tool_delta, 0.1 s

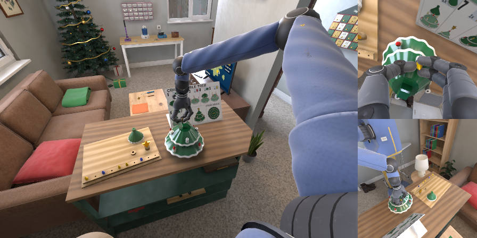R 17 624 712, 0 100 0, 82 0 57, 0, tips 0 -13 158, 15 9 159, -15 11 160. Camera 785, 0 65 76, 100 0 0

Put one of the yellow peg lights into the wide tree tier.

R500499502500500500499t500503499i500499499m500497499
